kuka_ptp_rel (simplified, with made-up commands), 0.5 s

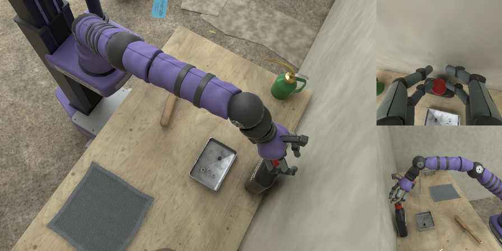R joints 29 48 44 43 -22 57 76, 812 -112 265, 64 13 -76, 20 -98 0, 24, tips 18 -20 146, 18 20 147, -18 21 146, -18 -20 147. Torso joints 462. Camera 648 -450 1034, -13 34 -93, 86 50 6

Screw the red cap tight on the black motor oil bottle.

PTP_REL {A1 9.08, A2 5.95, A3 14.97, A4 1.19, A5 5.10, A6 -0.31, A7 -23.00}
GRIP(14.8)
SET_thumb({thumb_x 0.0, thumb_y 2.7, thumb_z 0.0})
SET_index({index_x 0.0, index_y -2.3, index_z 0.1})
SET_middle({middle_x 0.0, middle_y -2.2, middle_z 0.1})
SET_ring({ring_x 0.0, ring_y 1.4, ring_z -0.2})
